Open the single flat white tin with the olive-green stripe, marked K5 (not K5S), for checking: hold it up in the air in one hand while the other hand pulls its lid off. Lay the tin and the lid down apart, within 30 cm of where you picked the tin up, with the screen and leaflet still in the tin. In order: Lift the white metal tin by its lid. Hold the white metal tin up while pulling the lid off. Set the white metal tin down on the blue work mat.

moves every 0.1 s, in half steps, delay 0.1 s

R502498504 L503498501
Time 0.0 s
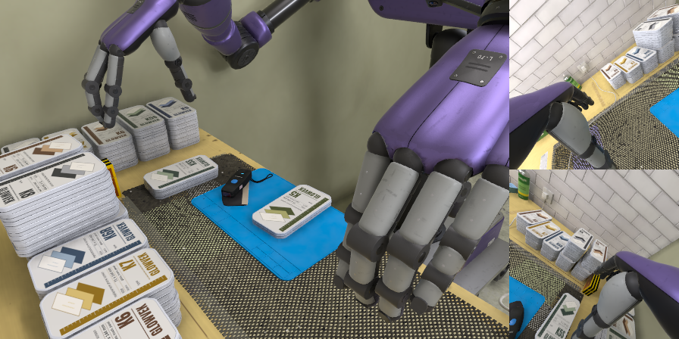C531 R437576458500600500420500439168t526482716i537682718m507683719r478684713l451681680e484572577 L544578340500600500580500561168t526519716i537318718m507317719r478316713l451319680e671573368

R501498502 L501498502
Ri501500500m501500500r500482502l500496502
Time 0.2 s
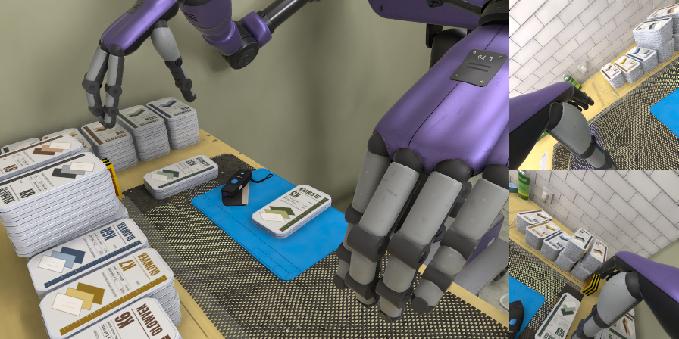C531 R437576458500600500420500440168t526482716i537682718m507683719r478684713l451681680e484572577 L544578340500600500580500561168t526519716i537317718m507317719r478316713l451319680e671573368

Ri503500500m502500500r501428488l503461511
Ri504500500m503500500r503397448l510407492
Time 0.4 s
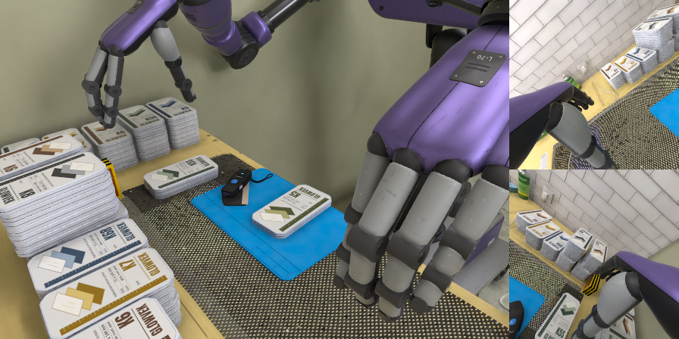C531 R437577458500600500420500440168t526482716i538682718m508683719r478655714l452669685e484572577 L544578340500600500580500561168t526519716i537318718m507317719r478316713l451319680e671573368

Rm503500500r504414407l513395443
Rr503462421l509434421
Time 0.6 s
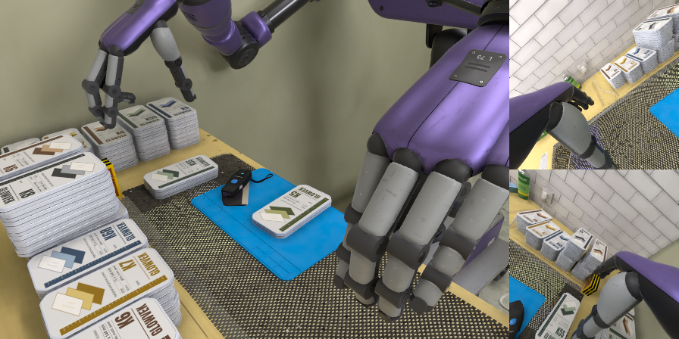C531 R437577458500600500420500440168t526482716i540682718m510683719r479589679l457607684e484572577 L544578340500600500580500561168t526519716i537318718m507317719r478316713l451319680e671573368

Rr502494459l502483439
Rl500501477
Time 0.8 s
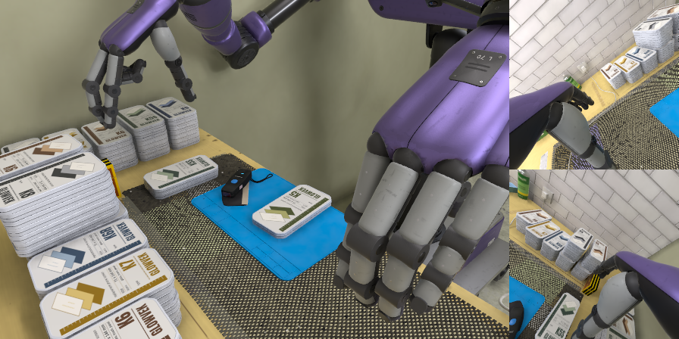C531 R437576458500600500420500440168t526481716i541682718m511683719r482570619l463566614e484572577 L544578340500600500580500560168t526519716i537318718m507317719r478316713l451319680e671573368

Rr500500497l500503492
Rr500500498l501501495 Li499500500m500503500
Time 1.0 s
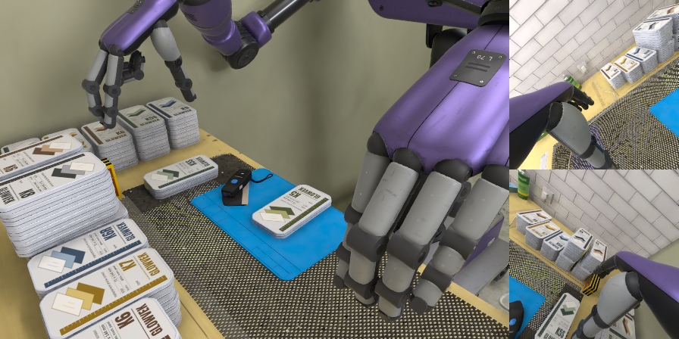C531 R437577458500600500420500440168t526481716i541682718m511683719r483570617l462567609e484572577 L544578340500600500580500560168t526519716i537318718m507317719r478316713l451319680e671573368

Rl501500497 Li497500500m500534497r500518502l500504502
Rl501500498 Li493500500m501577474r501572489l503539511
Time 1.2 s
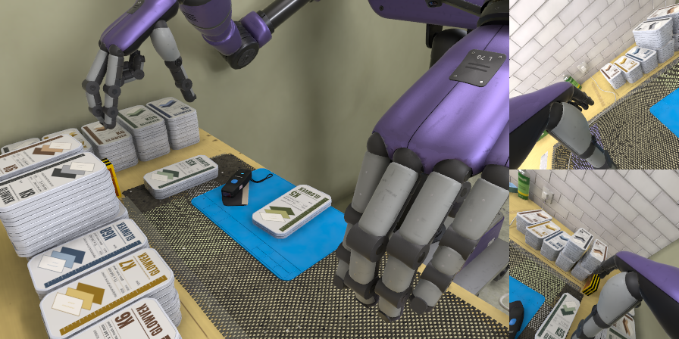C531 R437577458500600500420500440168t526481716i541682718m511683719r483570616l463568606e484572577 L544578340500600500580500560168t526519716i536318718m507319719r478316713l451319680e671573368

Li492500499m503594433r503603448l510593492
Li493500499m503566426r504586407l513605443
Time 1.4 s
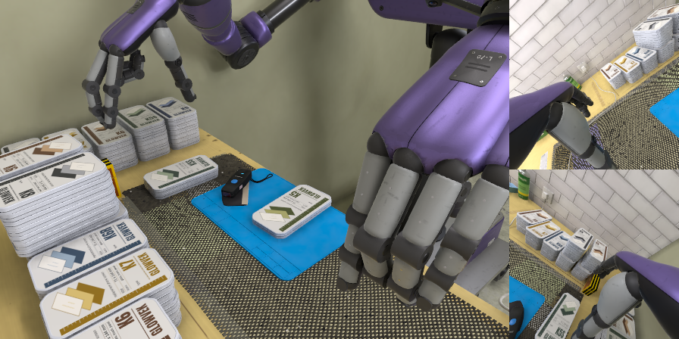C531 R437577458500600500420500440168t526481716i541682718m511683719r483570616l463568605e484572577 L544578340500600500580500561145t526519716i532317718m507378704r478368709l453346689e671573368

Lm503527448r503538420l509566421
Lm501506480r502506459l502517439
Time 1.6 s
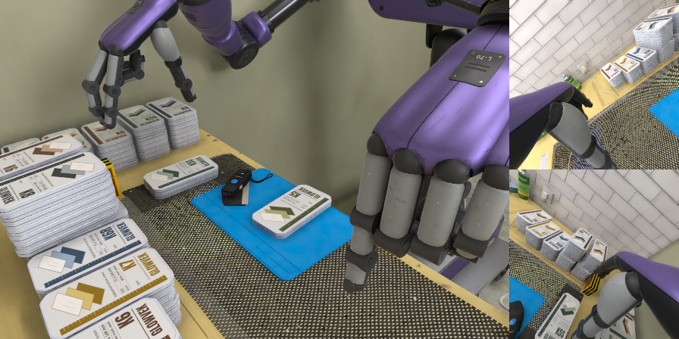C531 R437577458500600500420500440168t526481716i541682718m511683719r483570616l463568605e484572577 L544578340501600500579500561120t526519716i527323719m510423642r482430627l463435632e671573368

Lm501502489l500499477
Lm500500492r500500497l500497492
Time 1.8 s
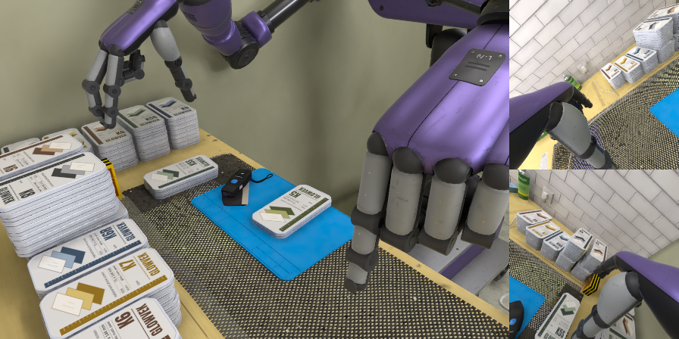C531 R437577458500600500420500440168t526481716i541682718m511683719r483570616l463568605e484572577 L544578340500600500580500561119t526519716i526323719m511424635r483430618l462433609e671573368

L503498501r500500498l501499495
R504498500t500502501i501495501m500498500 Lt500498501i500503501
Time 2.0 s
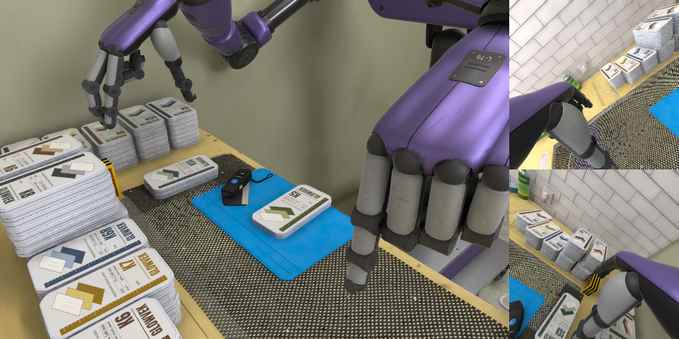C531 R437577458500600500420500440168t526481716i541682718m511683719r483570616l463568605e484572577 L544578340500600500580500561119t526519716i526323719m511424631r483430617l462432607e671573368

R518500483t500510502i501486501m500489500 L500500509498502501500t500490501i500511500
R535502460500498500500t500511502i500486501m500488500 L496502518494506501500t500488501i500511500
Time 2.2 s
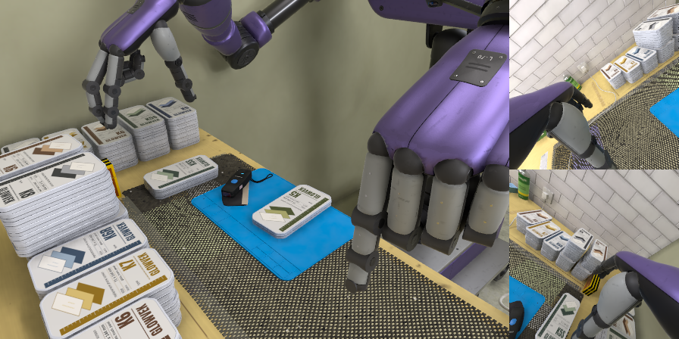C531 R438577457500600500420500440166t526485717i542675720m511680719r483570616l463568605e485572576 L544578341500600499580500560115t526517717i526328720m511424630r483430616l463432605e672573368

R554506436501496502500t500513501i500489500m500488500 L493506533489512501500t500487501i500508499
R569506421501494502500t500510500i500489500m500488500e509476450 L490508544485518501500i500510500
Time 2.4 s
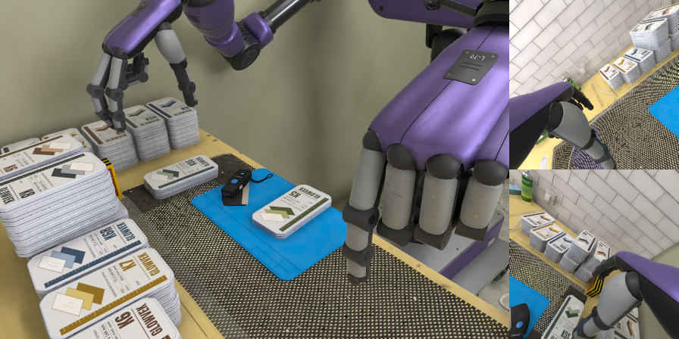C531 R442577452501600500421501439152t526492718i541667720m511672719r483570616l463568605e486572574 L543579342500600497582502558104t527509717i526335720m511424630r483430616l463432605e672574369

R575508416499488503500t500509499i500489500m500488500e495462462 L486510558480524502500i500512500
R571508418496482502500t500509499i500489500m500488500e493460467 L484512566476526502500t500496498i500512500
